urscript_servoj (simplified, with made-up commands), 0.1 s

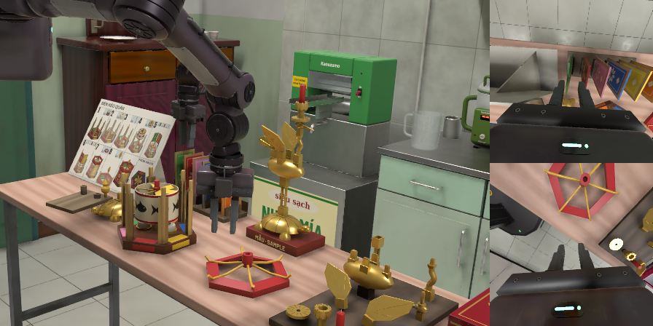R joints 90 50 -123 95 -57 -3 66, 460 -280 932, 0 0 -100, 93 -37 0, 26. L joints 91 48 -124 73 -59 9 -35, 526 387 946, -1 3 -100, 47 -88 -3, 26. Torso joints 882. Base. Camera 129 -1418 1392, 30 92 -26, 95 -30 4
right: servoj([1.5739, 0.8671, -2.1471, 1.6579, -0.9920, -0.0455, 1.1506])
right: rq_move(194)
left: servoj([1.5902, 0.8380, -2.1679, 1.2654, -1.0366, 0.1558, -0.6144])
left: rq_move(194)
set_torso([0.882])
set_base([0.000, 0.000, 0.0000])

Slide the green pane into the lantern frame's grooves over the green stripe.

right: servoj([1.5736, 0.8662, -2.1470, 1.6570, -0.9922, -0.0450, 1.1506])
left: servoj([1.5476, 0.8226, -2.1683, 1.2281, -0.9985, 0.1601, -0.6276])
set_base([0.000, 0.000, 0.0001])
